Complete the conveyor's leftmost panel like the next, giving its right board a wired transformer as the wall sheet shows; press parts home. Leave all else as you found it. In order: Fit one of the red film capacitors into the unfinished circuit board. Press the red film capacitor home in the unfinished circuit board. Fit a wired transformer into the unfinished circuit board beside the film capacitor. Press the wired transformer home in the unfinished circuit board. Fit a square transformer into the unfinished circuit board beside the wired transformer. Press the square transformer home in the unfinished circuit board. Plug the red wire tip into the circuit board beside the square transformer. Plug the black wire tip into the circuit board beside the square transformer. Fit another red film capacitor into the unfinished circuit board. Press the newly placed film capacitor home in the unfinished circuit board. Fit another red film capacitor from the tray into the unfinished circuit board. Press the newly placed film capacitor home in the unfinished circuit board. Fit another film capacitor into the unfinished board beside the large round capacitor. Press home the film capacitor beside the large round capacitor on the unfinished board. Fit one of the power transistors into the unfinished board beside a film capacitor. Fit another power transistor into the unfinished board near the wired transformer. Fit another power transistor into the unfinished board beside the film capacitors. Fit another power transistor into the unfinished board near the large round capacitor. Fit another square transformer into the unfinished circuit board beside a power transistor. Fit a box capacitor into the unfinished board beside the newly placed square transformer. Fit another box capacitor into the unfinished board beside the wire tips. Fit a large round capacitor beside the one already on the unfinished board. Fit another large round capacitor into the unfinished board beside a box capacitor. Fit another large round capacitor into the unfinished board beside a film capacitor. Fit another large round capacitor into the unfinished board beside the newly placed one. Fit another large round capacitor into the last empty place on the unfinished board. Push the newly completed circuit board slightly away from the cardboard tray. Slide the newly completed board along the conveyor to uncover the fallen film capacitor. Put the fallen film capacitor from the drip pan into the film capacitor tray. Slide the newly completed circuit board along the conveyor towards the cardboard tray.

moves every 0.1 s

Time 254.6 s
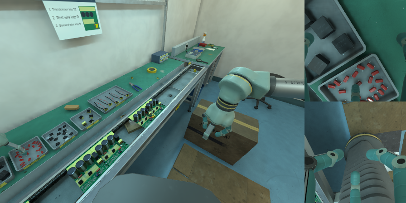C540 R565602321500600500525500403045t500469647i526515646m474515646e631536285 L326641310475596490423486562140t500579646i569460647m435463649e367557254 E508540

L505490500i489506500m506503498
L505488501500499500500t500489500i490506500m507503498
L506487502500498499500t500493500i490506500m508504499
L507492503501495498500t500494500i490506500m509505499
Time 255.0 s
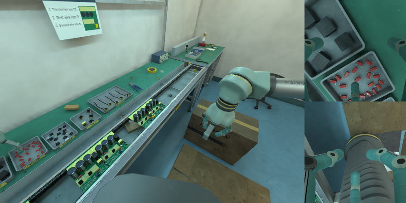C540 R565602321500600500525500403045t500469647i526515646m474515646e631536285 L327637310475596490422486561113t500566647i555468647m444468647e367555253 E508540

L509497503502492497500t500495500i490506500m510506500
L510501504503491497500t500494500i490506500m510506500
L511502505503491497500t500493500i490506500m511506500
L511503505503491497500t500492500i490506500m510506500
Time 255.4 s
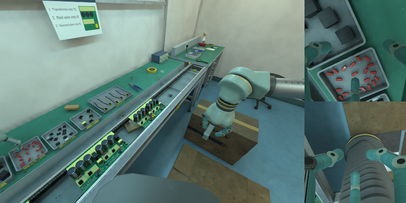C540 R565602321500600500525500403045t500469647i526515646m474515646e631536285 L329637311479597491416486552093t500559647i545474647m455474647e367555253 E508540

L511504505503490497500t500492500i490506495m510506496
L511504504503490497500t500491500i490506491m510506492
L511504504502491497500t500491500i489506487m511506488
L511503504502491497500t500490498i490506490m511506490
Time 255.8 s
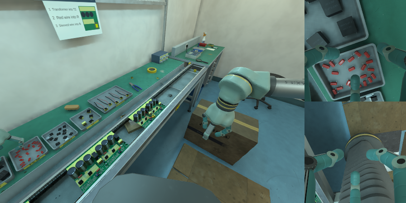C540 R565602321500600500525500403045t500469647i526515646m474515646e631536285 L332638313484598493409488540062t500548647i530483637m469482637e367556253 E508540

L511503504502491497500t500488492i490506494m510506493
L511503504503490497500t500488489i490506498m509506497
L512503504502490497500t500488488i490505499m508505498
L511503504502491497500t500490493i495503500m505503500
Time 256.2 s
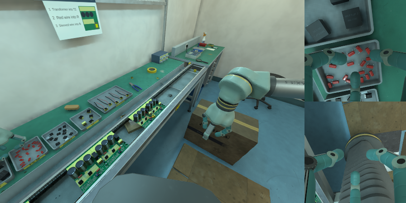C540 R565602321500600500525500403045t500469647i526515646m474515646e631536285 L335639314488599495404489527036t500532635i519489633m480488632e367556253 E508540

L511503505502491497500t500492497i496503500m505502500
L511504504502491497500t500494499m504502500
L511504504502490497500t500495500i498501500
L511504504501490496500t500495500
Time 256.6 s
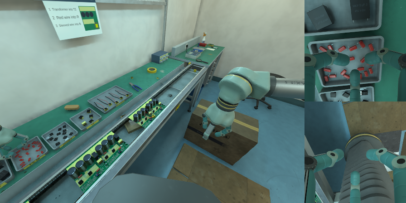C540 R565602321500600500525500403045t500469647i526515646m474515646e631536285 L338640316492600497401492515025t500525633i517491633m484490632e367556254 E508540

L511503504501490496500t500498500
L511503504501491496500t500497498i496502498m503502498
L510503504502491497500t500496499i500500499m499500500
L511503504502491497500t500498499i498501499m502501499
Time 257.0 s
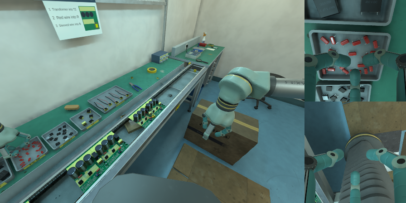C540 R565602321500600500525500403045t500469647i526515646m474515646e631536285 L341641317497600499400497503020t500520632i515492632m485491632e367557255 E508540

L511503503501490497500t500497499i497502498m503502498
L510503503500492497500t500500501i500500501m500500501
L508503503500494498500t500499501i502499501m498499501
hold
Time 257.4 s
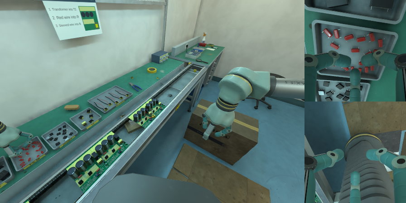C540 R565602321500600500525500403045t500469647i526515646m474515646e631536285 L343642319500600500400500493019t500519632i515492632m485492632e368557255 E508540

Lm498499501
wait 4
L503500501
hold
hold
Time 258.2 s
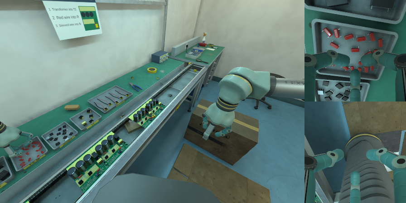C540 R565602321500600500525500403045t500469647i526515646m474515646e631536285 L343642319500600500400500493021t500519633i516491632m484491633e368557255 E508540

L504500501
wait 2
L503511499500499499500
L502520497
L502526496
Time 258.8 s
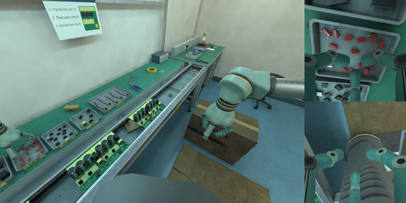C540 R565602321500600500525500403045t500469647i526515646m474515646e631536285 L342645319500600500400500492021t500519633i516491632m484491633e368558256 E508540

L502523496
L503518497
L504513498
L504509499
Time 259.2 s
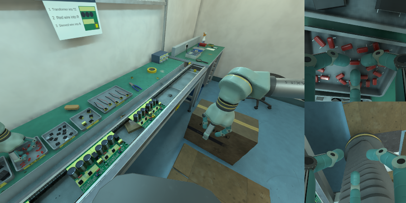C540 R565602321500600500525500403045t500469647i526515646m474515646e631536285 L342652318501600500400501492021t500519633i516491632m484491633e368560258 E508540

L504507500
hold
hold
hold
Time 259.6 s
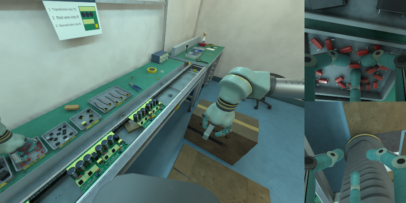C540 R565602321500600500525500403045t500469647i526515646m474515646e631536285 L342653318500600500400500492021t500519632i516491632m484491633e368560258 E508540

hold
hold
hold
Lt500495500i496502500m504502500
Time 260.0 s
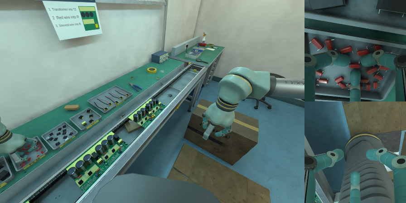C540 R565602321500600500525500403045t500469647i526515646m474515646e631536285 L342653318500600500400500492021t500519632i516491632m484491633e368560258 E508540

hold
Lt500495500i496502500m504503500
Lt500496500i496503500m504503500
Lt500501500i499500500m501500500
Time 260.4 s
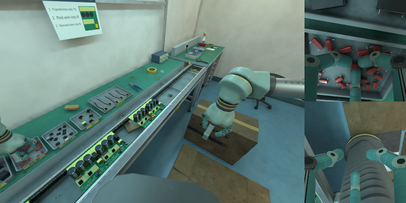C540 R564602321500600500525500403045t500469647i526515646m474515646e631536285 L342653318500600500400500492012t500514633i512493633m488493633e368560258 E508540

Lt500499499i497502498m503501498
Lt500498497i496502496m504502496
Lt500497498i496502497m504502497
hold
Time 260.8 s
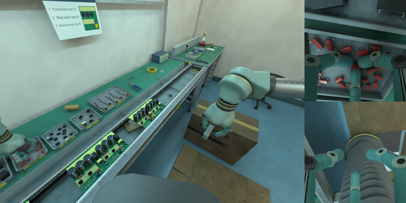C540 R565602321500600500525500403045t500469647i526515646m474515646e631536285 L342653318500600500400500492011t500514632i512493632m489494632e368561258 E508540

Lt500498499
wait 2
E508501
E528504
E549507
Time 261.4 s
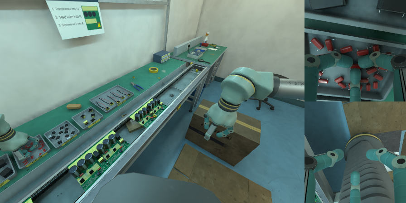C540 R567602319500600500522500402045t500469647i526515646m474515646e633536281 L345653323500600500400500496011t500514632i512493632m489494632e369560263 E510540

E558509
E545507
hold
hold
